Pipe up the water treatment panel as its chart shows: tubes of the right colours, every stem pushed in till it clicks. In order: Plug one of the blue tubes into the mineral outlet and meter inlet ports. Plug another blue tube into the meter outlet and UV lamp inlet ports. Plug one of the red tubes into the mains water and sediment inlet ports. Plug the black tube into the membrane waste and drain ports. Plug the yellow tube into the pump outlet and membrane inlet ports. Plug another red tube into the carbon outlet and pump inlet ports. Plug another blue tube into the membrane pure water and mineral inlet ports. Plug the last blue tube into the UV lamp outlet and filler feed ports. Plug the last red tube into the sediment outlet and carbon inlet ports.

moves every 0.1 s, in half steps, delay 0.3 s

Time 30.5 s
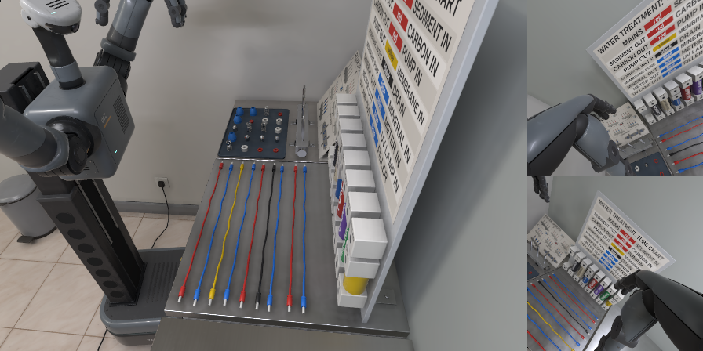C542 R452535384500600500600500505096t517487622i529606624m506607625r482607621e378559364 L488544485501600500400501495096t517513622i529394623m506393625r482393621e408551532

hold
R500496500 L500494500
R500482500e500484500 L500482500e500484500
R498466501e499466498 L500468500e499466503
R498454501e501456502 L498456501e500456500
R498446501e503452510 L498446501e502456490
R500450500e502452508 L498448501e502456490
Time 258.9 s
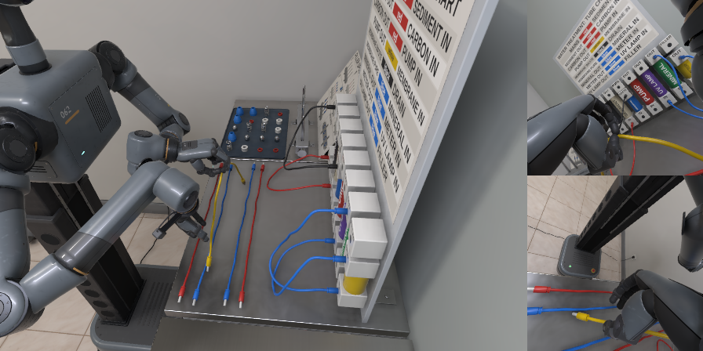C542 R452671383541591496434532568030t517523623i526570624m506570624r485570621e384634318 L469644419556582509419557487000t517464608i524451609m506455564r486457556e416656493

R511542490496502505500
R509534495
R506522499
R502512499
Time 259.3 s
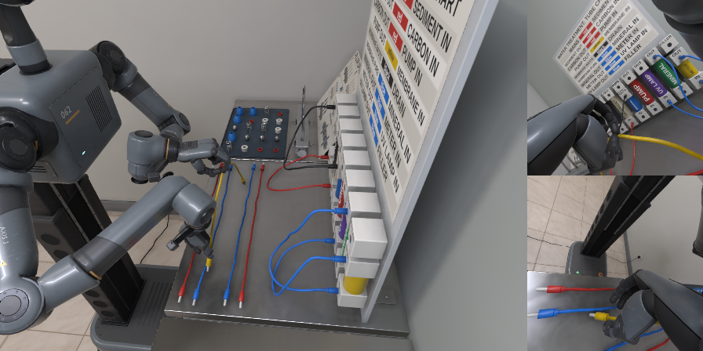C542 R455684378531594487434530569030t517523623i526570624m506570624r485570621e387636320 L469645419556582509419557487000t517464608i524451609m506455564r486457556e416656493

hold
hold
hold
Rt500505500i500496500m500495500r500495500
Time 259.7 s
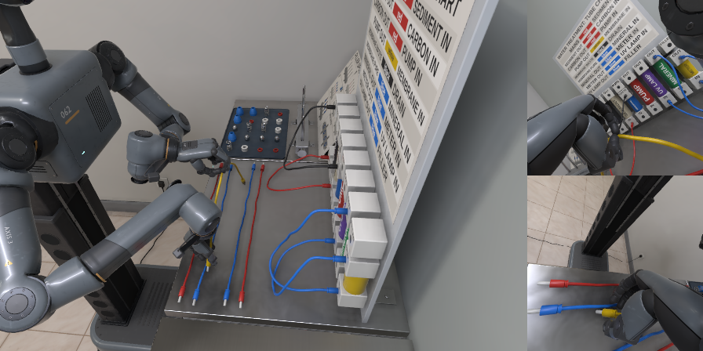C542 R456689378530595487434530569030t517523623i526570624m506570624r485570621e388637321 L469645419556582509419557487000t517464608i524451609m506455564r486457556e416656493

Rt500511500i499490500m500490500r501489500
Rt500511500i499489500m500489500r501489500
Rt501503500i500499500m500499500r500496500
R500500500t501512496i500494498m500497499r500497500
Rt503524491i499487495m500493497
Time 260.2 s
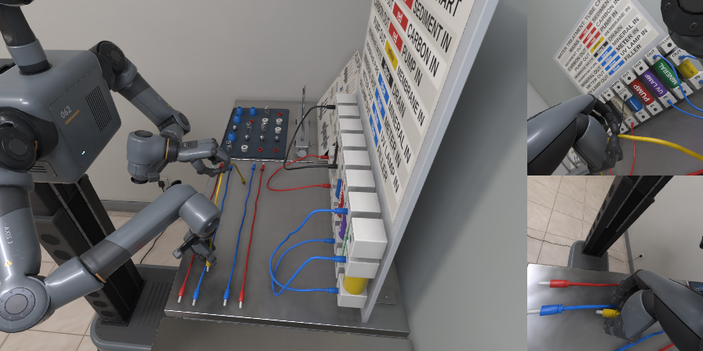C542 R456689377530594487434531569020t517528623i525566625m506565624r486565621e388637321 L469645419556582509419557487000t517464608i524451609m506455564r486457556e416656493

Rt504529487i499482493m500490496r500496500
Rt504524489i498481493
Ri498479492m500495498
Rt505523489i498481493r500498500
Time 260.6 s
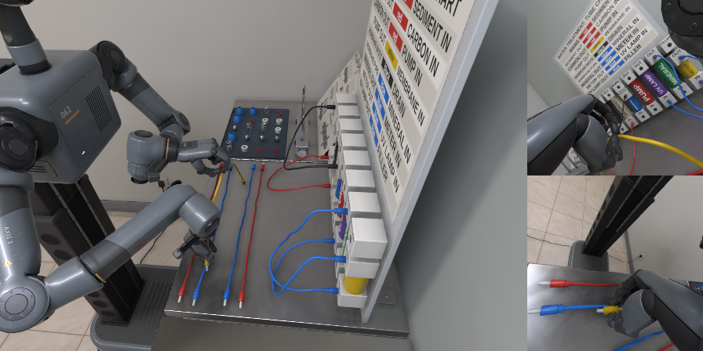C542 R456689377530594487434531569005t516538622i525561624m506558623r486558621e388637321 L469645419556582509419557487000t517464608i524451609m506455564r486457556e416656493

Rt505521491i499482494
Rt504514495i499486495m500497499
Rt504512496i499487496m500498500r500499500
Rt504510497r500499500
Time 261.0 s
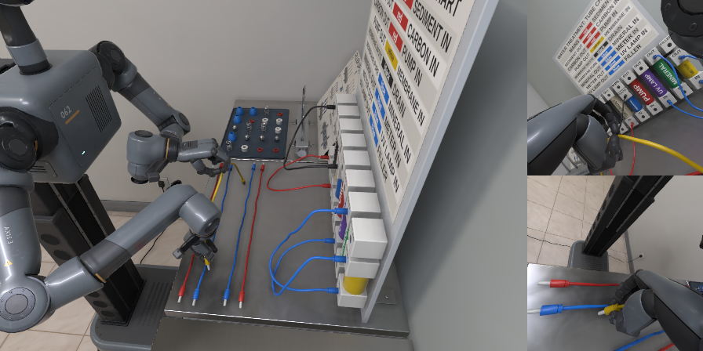C542 R456689377530594487434531569001t515541621i525562625m506555623r487555621e388637321 L469645419556582509419557487000t517464608i524451609m506455564r486457556e416656493

Rt504510497i499488497r500499500
Rt503508498i499489497r500499500
Rt503507498i499491497m500500499r500501500
Rt502500500i500496498m500504501r500505500
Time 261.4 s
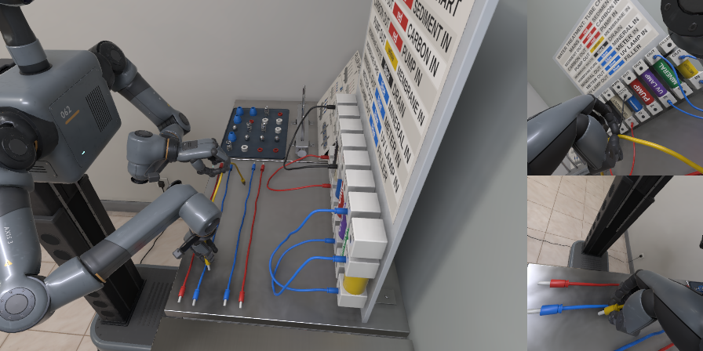C542 R456689377530594487434531569002t515540622i525562625m506555623r487554621e388637321 L469645419556582509419557487000t517464608i524451609m506455564r486457556e416656493

Rt502492501i500502499m500509501r499508500
Rt502489501i500504499m500509501r499508500
Rt501491501m500507501r499508500
hold
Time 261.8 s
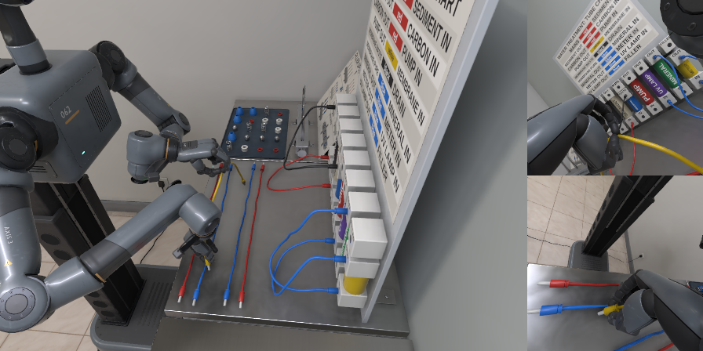C542 R456689377530594487434531569004t515539622i525562625m506556623r487555621e388637321 L469645419556582509419557487000t517464608i524451609m506455564r486457556e416656493

Rt500499500m500501500
hold
hold
R500498500
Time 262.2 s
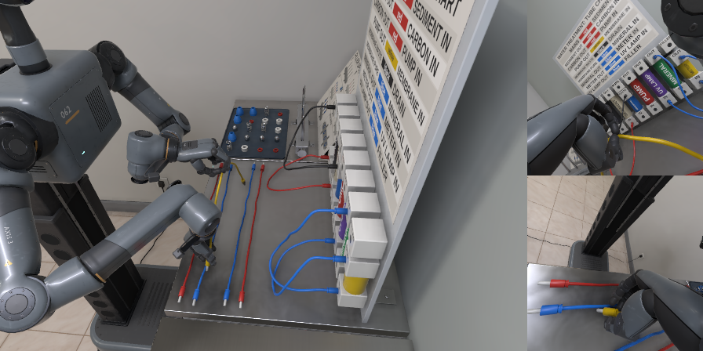C542 R456689377530594487434531569021t517528624i525565624m506565625r486565621e388637321 L469645419556582509419557487000t517464608i524451609m506455564r486457556e416656493

R500498500502500499500
R500496500
hold
R500498500
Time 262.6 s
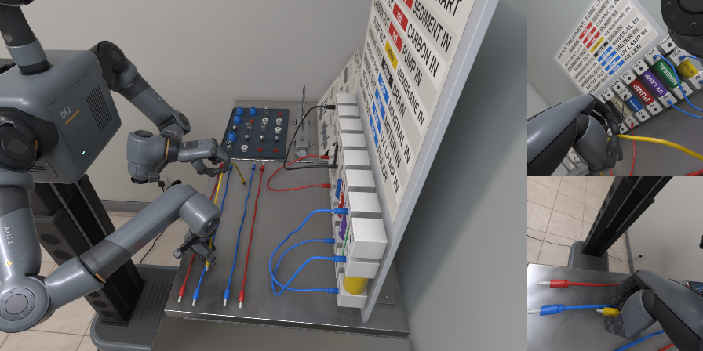C542 R456689377530594487434530569021t517528624i525565624m506565624r486566621e388637321 L469645419556582509419557487000t517464608i524451609m506455564r486457556e416656493

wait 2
Rt500503500i500499500m500497500r500497500
Rt500505500i500497500m500495500r500495500
Rt500505500i500497500m500495500r500495500
Rt500505500i500496500m500495500r500495500
Rt500504500i500496500m500496500r500496500
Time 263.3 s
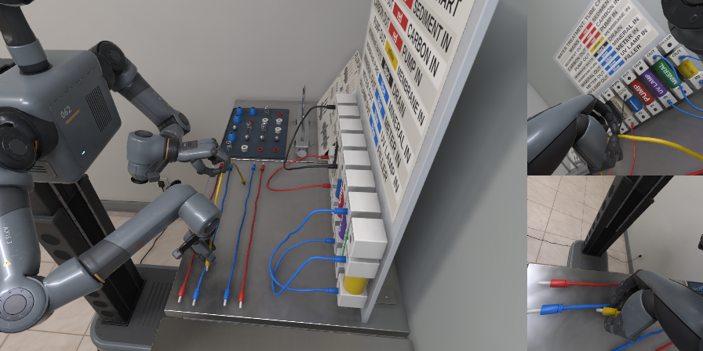C542 R456688377530594488434530569020t517529624i525565624m506565624r486565621e387637321 L469645419556582509419557487000t517464608i524451609m506455564r486457556e416656493

Ri500496500
Rt500501500i500501500m500499500r500497500
Rt501512496i500496498m500497498r500497500
Rt502522491i499490496m500495497
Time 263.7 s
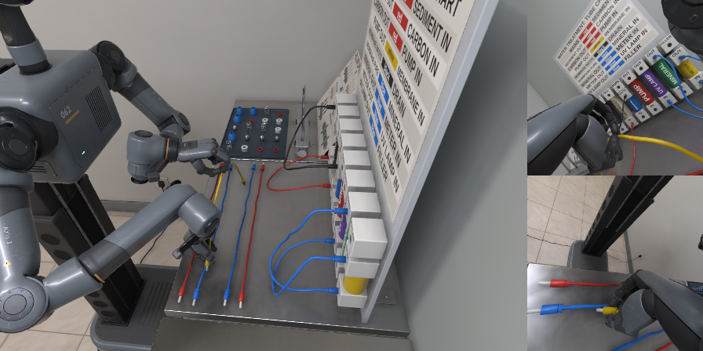C542 R456688377530594488434530569009t517534624i525561624m506558625r486559621e387637321 L469645419556582509419557487000t517464608i524451609m506455564r486457556e416656493

Rt503521491i499488496m500494497
Ri499487496r500499500
Rt504519492i499485494m500494497
Rt503518493i499484494
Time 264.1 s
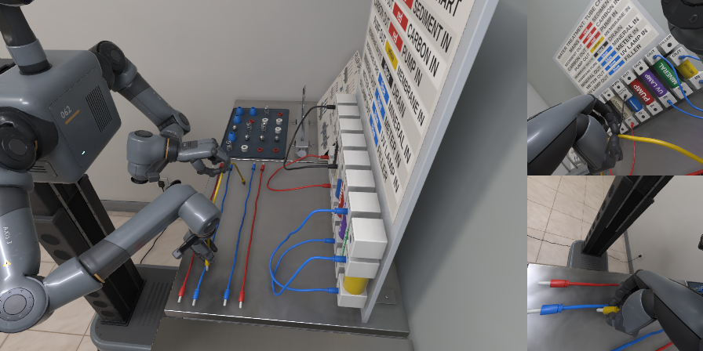C542 R456688377530594488434530569005t516538623i525561624m506557624r487555621e387637321 L469645419556582509419557487000t517464608i524451609m506455564r486457556e416656493

Rt503517493
hold
Rt504516494m500495498
Rt503513495i499487495m500496498
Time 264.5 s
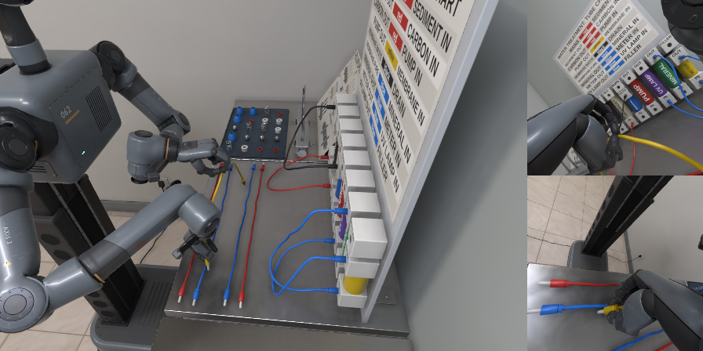C542 R456688377530594488434530569003t516540622i525562625m506556623r487554621e387637321 L469645419556582509419557487000t517464608i524451609m506455564r486457556e416656493

Rt501506498i500495498m500498499
Rt499500500i500501500m500501500
Rt500499500i500501500r500501500
Rt500498500i500501500m500502500r500503500
